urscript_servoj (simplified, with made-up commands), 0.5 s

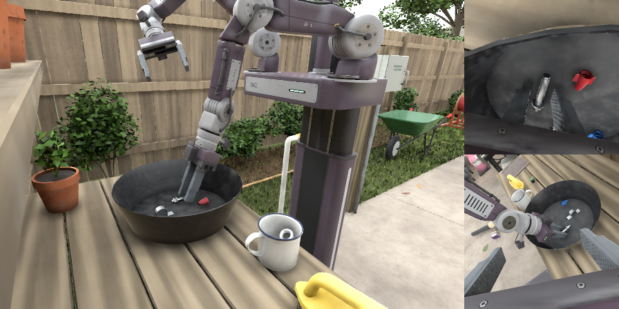R joints 27 38 92 47 79 67, 453 -180 346, 8 76 -64, 91 -32 -27, 110. L joints -26 73 96 44 -15 -19, 494 26 21, 41 0 -91, 0 100 0, 30. Torso joints 831. Camera 760 639 386, -53 -78 -34, -83 56 3
right: servoj([0.4749, 0.6706, 1.6019, 0.8171, 1.3703, 1.1700])
right: rq_move(0)
left: servoj([-0.4615, 1.2706, 1.6820, 0.7725, -0.2697, -0.3283])
left: rq_move(185)
set_torso([0.831])

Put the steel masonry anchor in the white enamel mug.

left: servoj([-0.4648, 1.2704, 1.6784, 0.8008, -0.2680, -0.3475])
left: rq_move(254)
